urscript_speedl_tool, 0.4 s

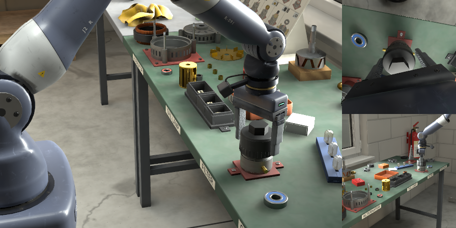R 182 578 1083, 0 100 0, -65 0 76, 88. Camera 649, 0 43 90, 100 0 0

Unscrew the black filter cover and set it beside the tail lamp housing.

speedl(in_tool([0.001, -0.001, 0.000, 0.00, 0.00, 0.01]), a=5)
rq_move(116)
